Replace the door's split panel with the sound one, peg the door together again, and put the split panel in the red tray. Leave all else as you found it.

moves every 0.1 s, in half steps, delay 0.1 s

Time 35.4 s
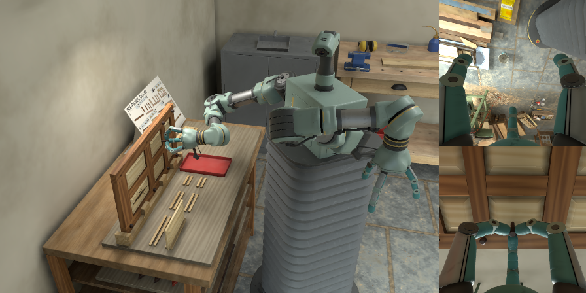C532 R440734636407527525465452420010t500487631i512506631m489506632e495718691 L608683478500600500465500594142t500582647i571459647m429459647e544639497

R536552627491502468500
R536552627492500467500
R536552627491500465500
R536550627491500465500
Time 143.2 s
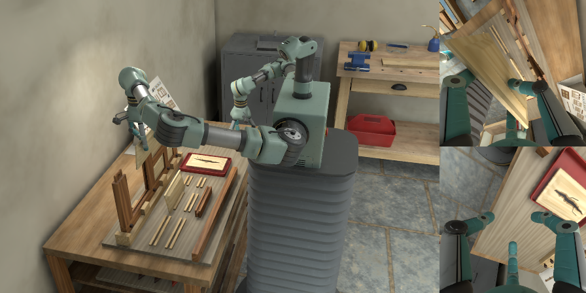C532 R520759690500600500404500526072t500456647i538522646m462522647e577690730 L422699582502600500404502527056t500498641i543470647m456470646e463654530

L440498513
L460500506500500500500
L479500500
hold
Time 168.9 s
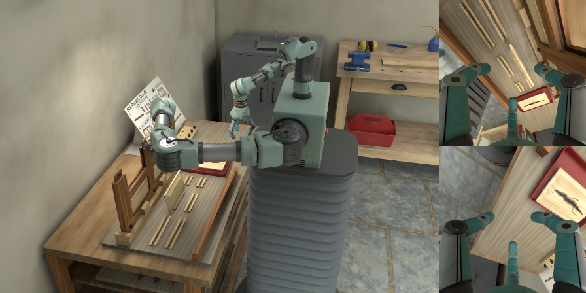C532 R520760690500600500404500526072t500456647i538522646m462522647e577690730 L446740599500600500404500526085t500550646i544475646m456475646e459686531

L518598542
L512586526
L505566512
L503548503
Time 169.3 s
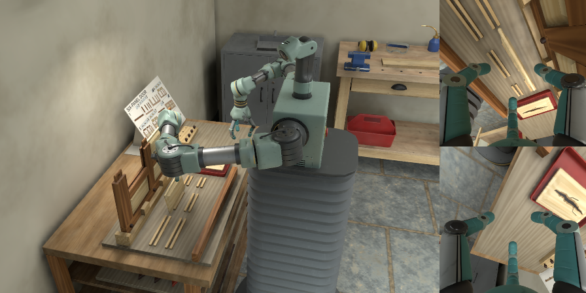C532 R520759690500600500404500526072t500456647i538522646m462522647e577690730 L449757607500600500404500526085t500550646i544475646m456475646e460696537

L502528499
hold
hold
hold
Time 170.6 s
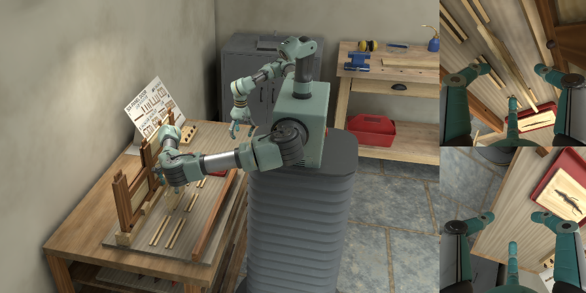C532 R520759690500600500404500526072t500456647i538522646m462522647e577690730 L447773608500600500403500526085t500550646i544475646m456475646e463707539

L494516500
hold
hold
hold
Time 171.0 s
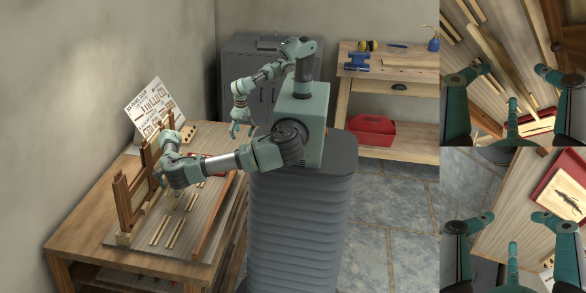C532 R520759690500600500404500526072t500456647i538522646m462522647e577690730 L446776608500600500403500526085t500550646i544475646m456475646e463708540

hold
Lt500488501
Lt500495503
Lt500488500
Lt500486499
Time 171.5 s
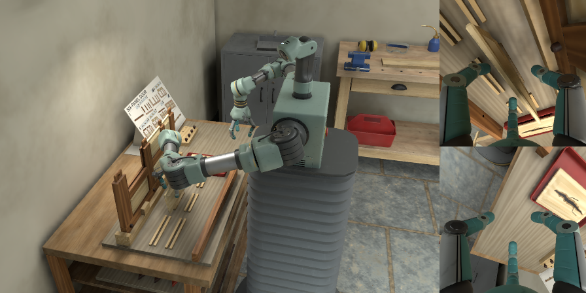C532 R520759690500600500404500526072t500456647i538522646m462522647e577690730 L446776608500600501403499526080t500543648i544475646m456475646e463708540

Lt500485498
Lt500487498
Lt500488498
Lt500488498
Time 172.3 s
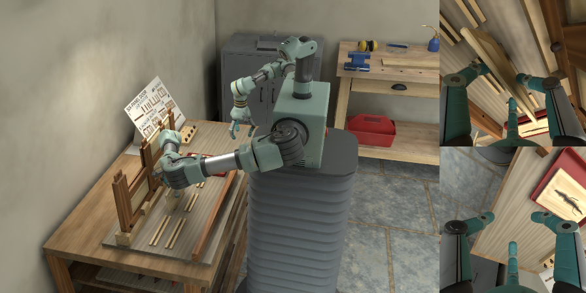C532 R520759690500600500404500526072t500456647i538522646m462522647e577690730 L446776608500600500403500526060t500512643i544475646m456475646e463708540

Lt500489496
Lt500490496
Lt500491497
Lt500489495
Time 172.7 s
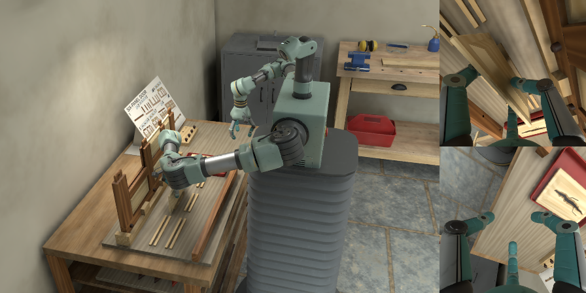C532 R520759690500600500404500526072t500456647i538522646m462522647e577690730 L446776608500600500403500526055t500503641i544473646m456473646e463708540

Lt500489495
Lt500489494
Li499505500m501505500
Lm501506500
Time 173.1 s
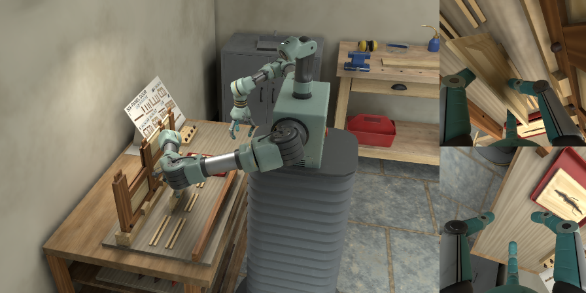C532 R520759690500600500404500526072t500456647i538522646m462522647e577690730 L446776608500600500403500526056t500499641i544470646m456470646e463708540

Lt500492495
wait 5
L502496499
hold
hold
L499496498
L497496500
L497496500
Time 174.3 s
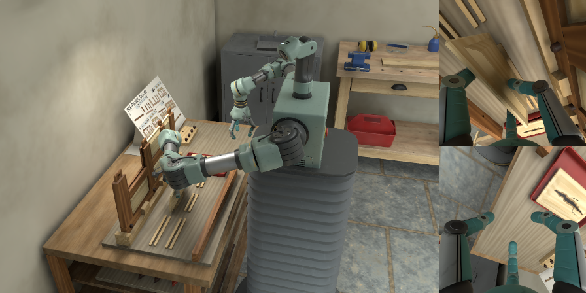C532 R520759690500600500404500526072t500456647i538522646m462522647e577690730 L446776608500600500403500526056t500499641i544470646m456470646e463708540

L496492498
L496476498500500500500
L499452498
L500422497
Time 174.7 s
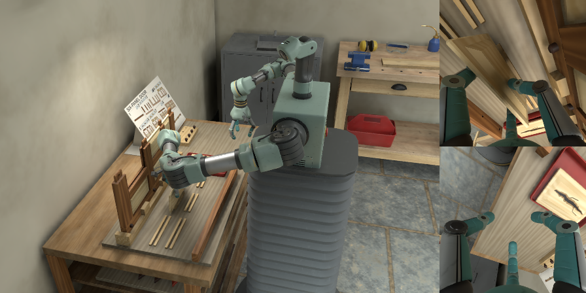C532 R520759690500600500404500526072t500456647i538522646m462522647e577690730 L445775609500600500403500526056t500499641i544470646m456470646e463706540

L502398496
L501378492
L498366486
L494362471
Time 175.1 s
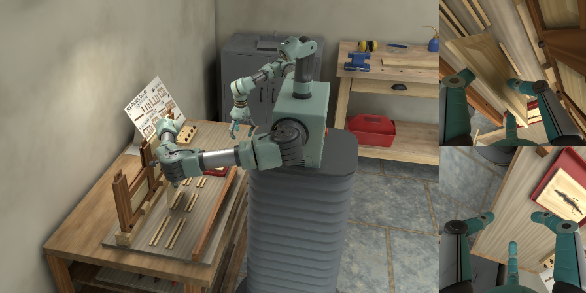C532 R520759690500600500404500526072t500456647i538522646m462522647e577690730 L445758608499600500403499526056t500499641i544470646m456470646e460694538

L489362459
L483368443
L479372433
L478374426
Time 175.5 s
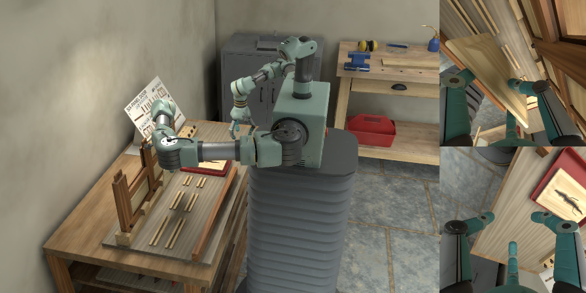C532 R520759690500600500404500526072t500456647i538522646m462522647e577690730 L443736602499600501403499526056t500499641i544470646m456470646e459679531

L477376425e511424448
L477376425
L473378426
L458384433499500498500
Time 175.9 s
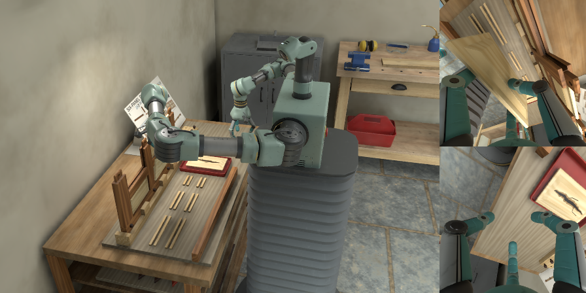C532 R520760690500600500404500526072t500456647i538522646m462522647e577691730 L438715589500600501403499526056t500499641i544470646m456470646e461665522

L439396445
L416426470499500496500
L400456494
L403482510499500496500
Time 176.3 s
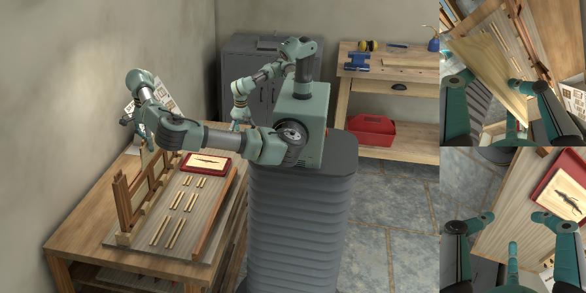C532 R520759690500600500404500526072t500456647i538522646m462522647e577690730 L427700581501600500403501526056t500499641i544470646m456470646e464655525

L415494515
L438498514
L458498510498500501500
L479498503
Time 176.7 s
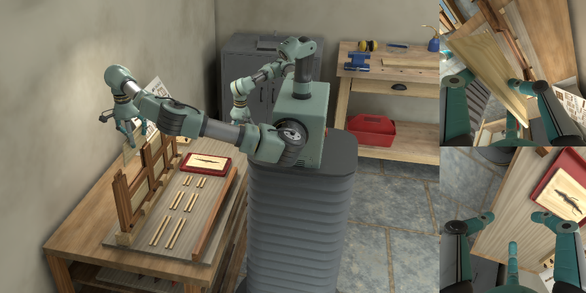C532 R519760690500600500404500526072t500456647i538522646m462522647e577690730 L412699584504600500403504526056t500499641i544470646m456470646e464653540

hold
hold
hold
hold
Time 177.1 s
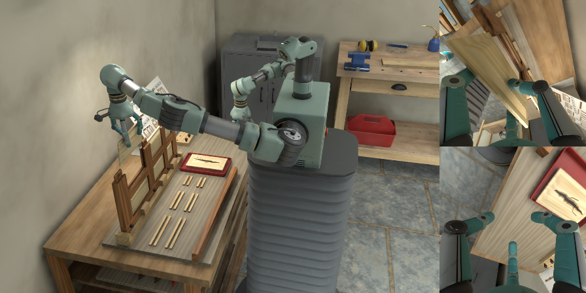C532 R520759690500600500404500526072t500456647i538522646m462522647e577690730 L410699585503600499403503526056t500499641i544470646m456470646e464654543

hold
hold
hold
L507498496
L509500495
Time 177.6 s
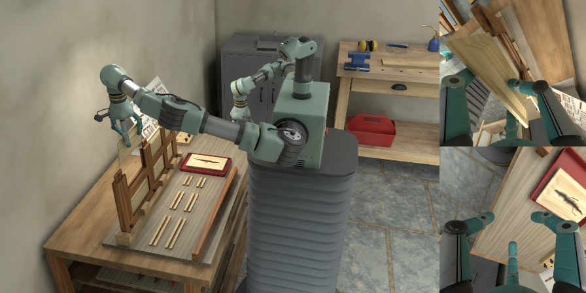C532 R520759690500600500404500526072t500456647i538522646m462522647e577690730 L410699585503600499403503526056t500499641i544470646m456470646e464654543

hold
hold
hold
hold
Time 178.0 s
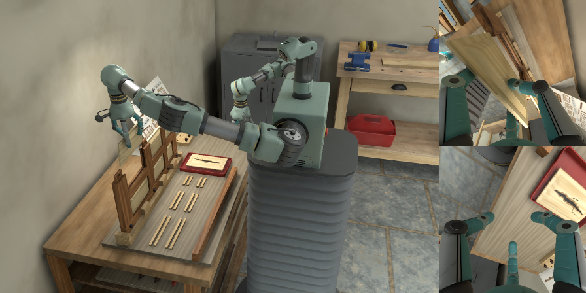C532 R520759690500600500404500526072t500456647i538522646m462522647e577690730 L411699585503600499403503526056t500499641i544470646m456470646e464654542

L505500496
L506506498500500497500
L506510495
L506512495
L505512496
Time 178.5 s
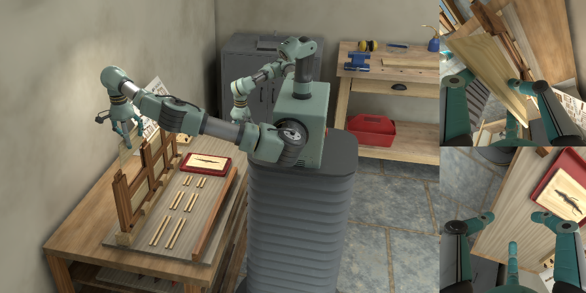C532 R520759690500600500404500526072t500456647i538522646m462522647e577690730 L411701585504600499404504526056t500499641i544470646m456470646e463655541

L505510496
L505510496
L505510496
L505512496
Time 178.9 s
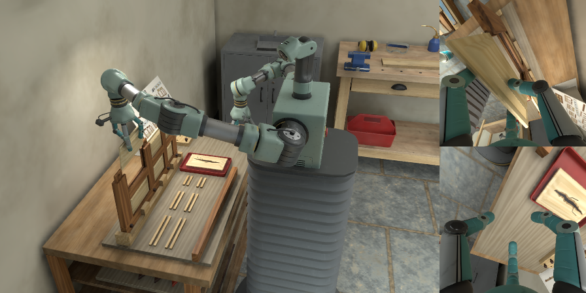C532 R520759690500600500404500526072t500456647i538522646m462522647e577690730 L411703585504600499404504526056t500499641i544470646m456470646e463656541

L505512496
L505512496
L505512496
L503512497
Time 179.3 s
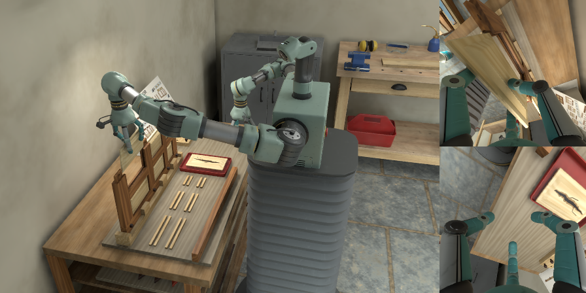C532 R520759690500600500404500526072t500456647i538522646m462522647e577690730 L411706585504600499403504526056t500499641i544470646m456470646e462658540

L503510497
L503510497
L505510496
L505510496
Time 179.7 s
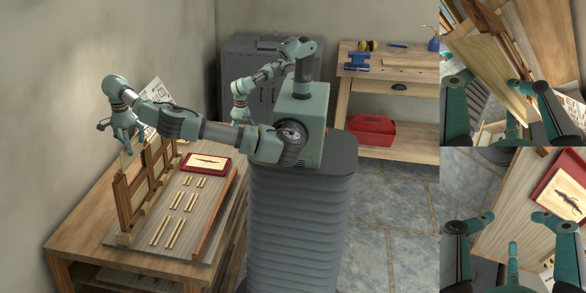C532 R520759690500600500404500526072t500456647i538522646m462522647e577690730 L411708585504600499404504526056t500498641i544470646m456470646e462659539

L505506496
hold
hold
hold
L502512499499500496500
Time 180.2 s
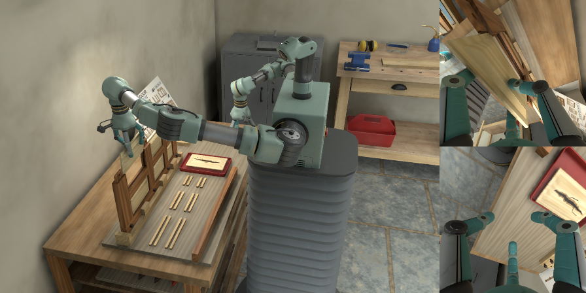C532 R520759690500600500404500526072t500456647i538522646m462522647e577690730 L411709585504600499404504526056t500498641i544470646m456470646e462660539

L499528498496500490500
L494546500495502485500
L494554500497500484500
L497560500
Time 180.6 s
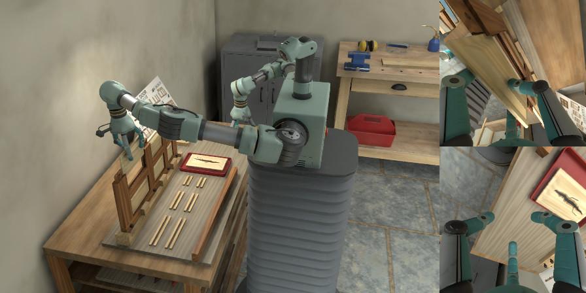C532 R520759690500600500404500526072t500456647i538522646m462522647e577690730 L410716585511599497404512526056t500498641i544470646m456470646e462664546

L502560496
L506552495
L506542495
L506532495
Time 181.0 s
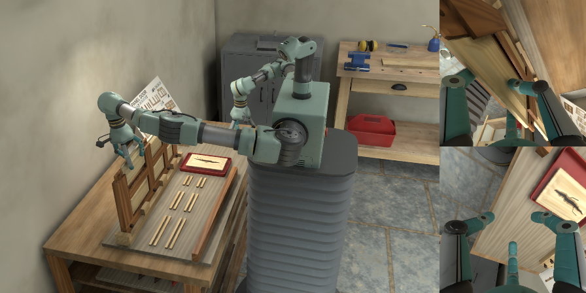C532 R520759690500600500404500526072t500456647i538522646m462522647e577690730 L410726585513599497404514526056t500498641i544470646m456470646e461670547

L505526496
L506522498
L506520498
L507512496
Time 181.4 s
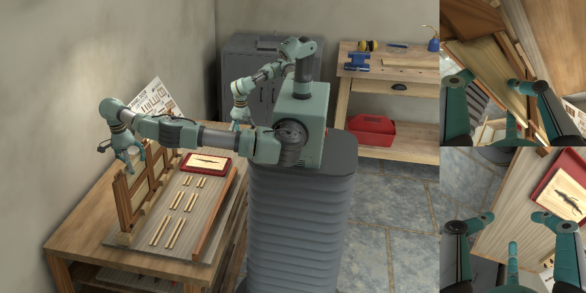C532 R520759690500600500404500526072t500456647i538522646m462522647e577690730 L410730585513599497404514526056t500498641i544470646m456470646e460673546

hold
hold
hold
hold
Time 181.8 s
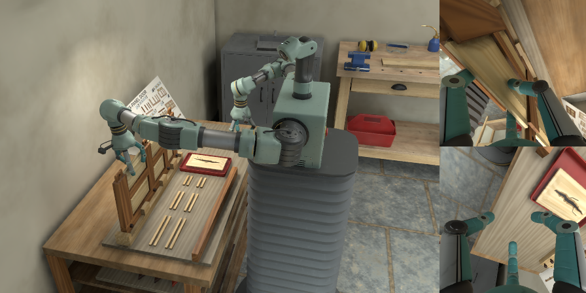C532 R520759690500600500404500526072t500456647i538522646m462522647e577690730 L410731585513599497404514526056t500498640i544470646m456469646e460673546

Lt500509504
Lt500506499
Lt500506499
Lt500506499
Lt500506499
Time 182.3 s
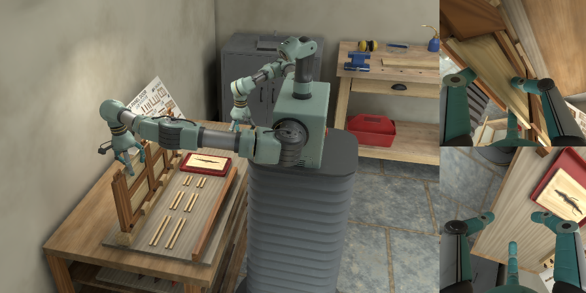C532 R520759690500600500404500526072t500456647i538522646m462522647e577691730 L410731585513599497404514526056t500507641i543474646m457474646e460673546

Lt500506499
Lt500510502
Lt500514505
Lt500511504
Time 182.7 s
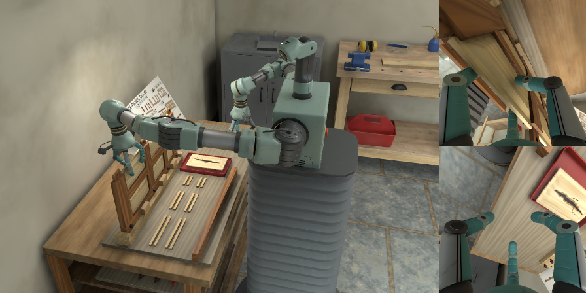C532 R520759690500600500404500526072t500456647i538522646m462522647e577690730 L410731585513599497404514526063t500518643i543475646m457475647e460673546

hold
hold
hold
R498498483 L509478495t500522502i497502500m504503500
R492500467 L513454494500500503500m505503500
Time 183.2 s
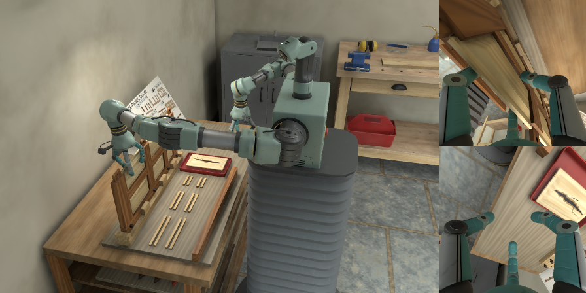C532 R520759690500600500404500526072t500456647i538522646m462522647e577691730 L410731585513599497404514526068t500528645i543475646m457476647e460673545

R487500442 L518424493502500511500m504502500
R484502427 L525408489506500519500m501500500e502452432
R482502418 L545414479507500520500e504462404
R481502416500502500500 L570434468504500517500i499500500e509476391
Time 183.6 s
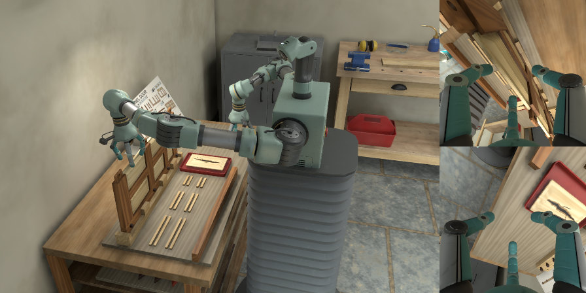C532 R517760679500600500404500526072t500456647i538522646m462522647e566694728 L413718584505600499404505526076t500546647i541477647m461477647e460665534

R481502414 L595462457502500511500e511492390
R479504412 L613486450
R478504411 L622508445
R478504408 L625524442
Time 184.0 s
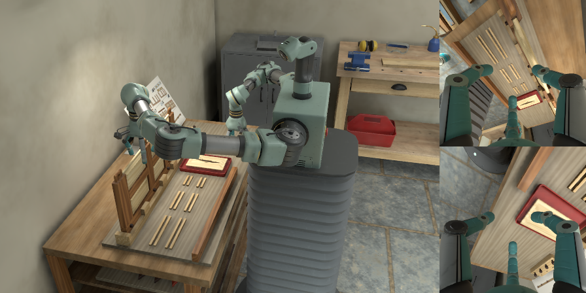C532 R513761665500600500404500527072t500456647i538522646m462522647e550698724 L430714577499600500403499526076t500546647i540477647m461477647e463665514

R477504406500502500500 L621540441
R478504408e399520444 L616556439500502497500
R478504408e403522436 L608570441
R478504408 L601582442
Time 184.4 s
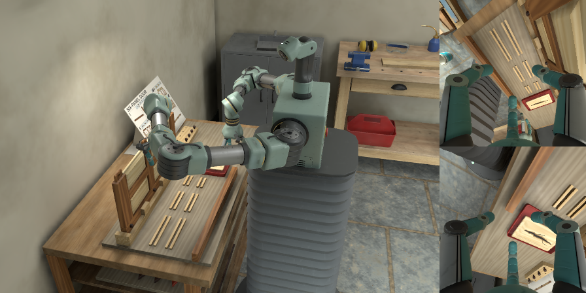C532 R509762649500600500404500528072t500456647i538522646m462522647e532701715 L449722566499600500404499527076t500546647i540477647m461477647e467672499

R479508405 L593588446500502497500
R477514403 L590592446
R481532414 L588592445
R485550431e459554437 L588592445
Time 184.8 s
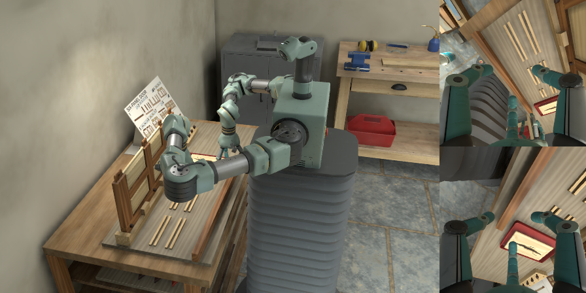C532 R504765634500600500404500528072t500456647i538522646m462522647e517704702 L464738557500600500404500527076t500546647i540477647m461477647e472683487

R492558457498502501500 L585596448500502500500
R497552479 L581600453
R500536494 L568604462500502500500
L553608473
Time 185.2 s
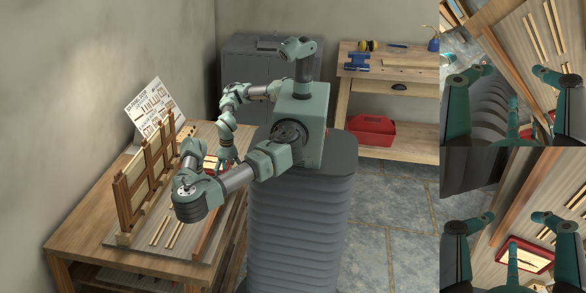C532 R503774628500600500404500529072t500456647i538522646m462522647e515712696 L477755548500600500404499528076t500546647i540477647m461477647e479693478

L532602483
L519590491
L507572496
L504552499
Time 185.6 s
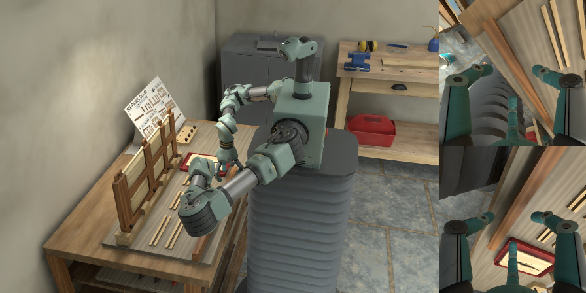C532 R503775628500600500404500529072t500456647i538522646m462522647e516713697 L481771546500600500404500528076t500546647i540477647m461477647e483702477

L503530500
L504514502
hold
hold
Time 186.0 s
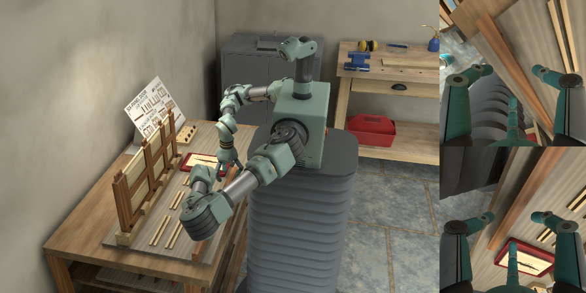C532 R503775628500600500404500529072t500456647i538522646m462522647e516713697 L481776546500600500404500529076t500546647i540477647m461477647e483704477

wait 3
R504498502 L500496503
R504498505 L500494506
hold
hold
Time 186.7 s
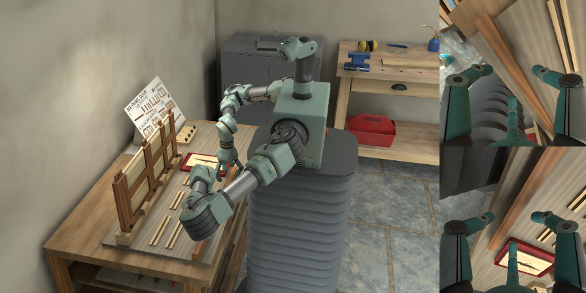C532 R503775628500600500404500529072t500456647i538522646m462522647e516713697 L481776546500600500404500529076t500546647i540477647m461477647e483704477

hold
L501498502
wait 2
R503512500 L501512502
R504532502502500499500 L501530502
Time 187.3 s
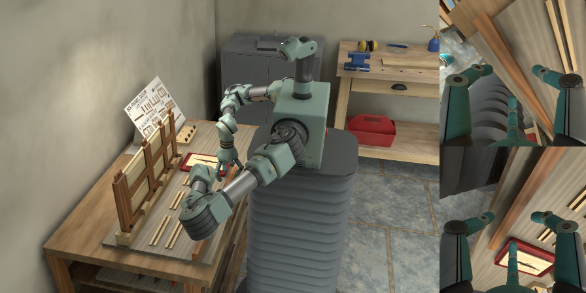C532 R503775628500600500404500529072t500456647i538522646m462522647e517713697 L481776547500600500404500529076t500546647i540477647m461477647e483705478

R507548502 L500546503
R510552499 L497550503
R514544498 L491542505
R520530496 L487528506
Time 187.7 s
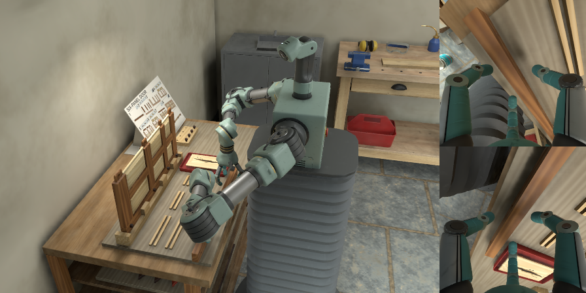C532 R504783628501600500404501529072t500456647i538522646m462522647e519720696 L480783547500600500404500528076t500546647i540477647m461477647e483709479

R519516497 L488514505
hold
Ri500499501 L498500501
Lm500502500
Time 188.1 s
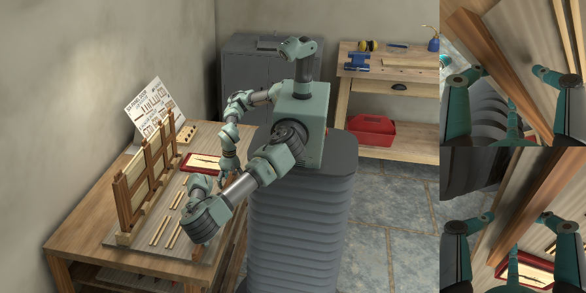C532 R506786628500600501404500529073t500456647i538523646m462523647e520721696 L478786547500600500404500529077t500546647i540476647m460475647e483710480

Rm500498500 Li500502500
Ri500497500
R506500500500500500500 Lt500486500
Rm499497500 Lt500493503
Ri500497500 Lt500487500
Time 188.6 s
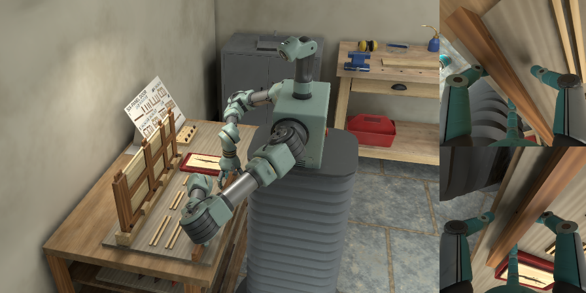C532 R506786628500600501404500529073t500456647i538523647m462523647e520722696 L478786548500600500404500529071t500537647i540476647m460475647e483710480

R504498499 Lt500486499
Ri499497499m500498499 Lt500483497
Lt500485497
Lt500486497
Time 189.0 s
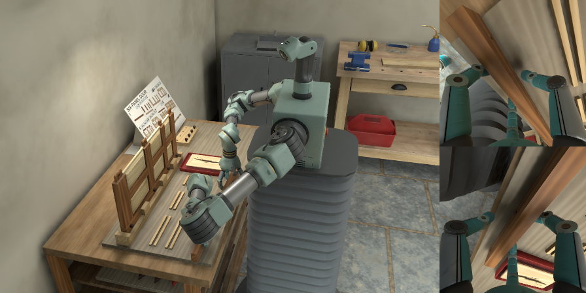C532 R506786628500600501404500529072t500456647i538522646m461521646e520722695 L478786548500600500404500529060t500521646i540477647m460476647e483710480

Ri500497500 Lt500486496
Lt500487496
Rm500500501 Lt500488497
Rm500501500 Lt500489498m500503500
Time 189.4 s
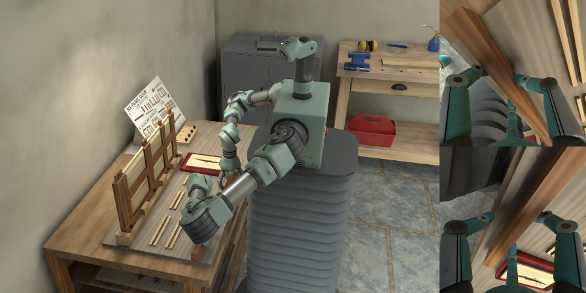C532 R506786628500600501404500529071t500456647i538521646m461521646e520722695 L478786548500600500404500529054t500510644i540475647m460474647e483710480

hold
Ri500499500m501501500 Lt500488497
Lt500487495
Rt500506500i500500501 Li500504500
